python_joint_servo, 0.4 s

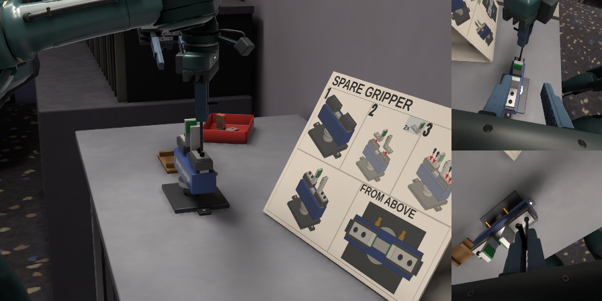R joints 102 12 -101 88 -78 82 -81, 453 10 196, 1 0 -100, -42 -91 0, 5. L joints 95 68 -95 105 -40 60 -68, 435 174 265, 0 -82 -58, -100 1 -1, 42. Torso joints 406. Base. Camera 144 -1207 541, 27 91 -31, 96 -28 0
right.servo_j([1.783, 0.201, -1.767, 1.531, -1.360, 1.425, -1.417])
right.gripper.move(0.005)
left.servo_j([1.652, 1.186, -1.657, 1.835, -0.690, 1.046, -1.184])
left.gripper.move(0.042)
torso.move(0.406)
base.move(0.000, 0.000, 0.000)

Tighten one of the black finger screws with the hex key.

right.servo_j([1.742, 0.199, -1.716, 1.522, -1.403, 1.468, -2.258])
right.gripper.move(0.000)
left.servo_j([1.651, 1.186, -1.658, 1.835, -0.690, 1.045, -1.185])
